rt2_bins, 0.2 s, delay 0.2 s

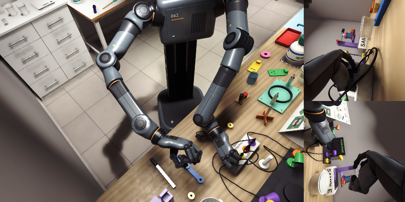R 774 -139 207, 80 22 -56, 7 89 46, 10, tips 17 28 107, 26 65 109, 6 44 75, -13 40 67. L 739 75 47, 50 65 -56, -85 25 -47, 0, tips 9 -40 105, 25 -55 110, 6 -45 63, -14 -43 57. Base. Camera 996 -216 911, -60 -2 -80, 11 99 -12

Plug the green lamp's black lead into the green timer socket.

0 128 128 128 128 128 128 229 128 128 128 128 128 128 128 128 128 128 128 128 126 128 128 128 128 128 255 128 128 128 128 128 128 128 128 128 128 128 128 128 128 128
